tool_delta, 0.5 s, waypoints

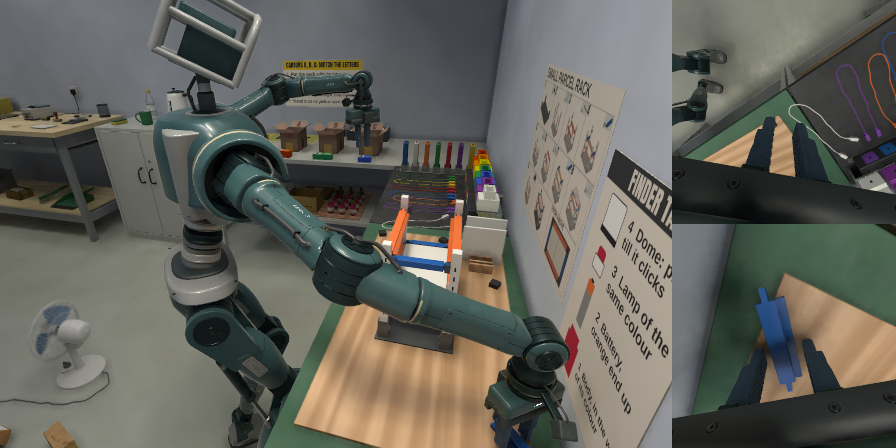R 286 617 414, 0 100 0, -94 0 -34, 41. L 85 342 1315, 0 100 1, 89 -1 45, 21. Base. Camera 645, -1 45 89, 100 3 0

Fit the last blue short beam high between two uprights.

R500500507500500500500 B500500500
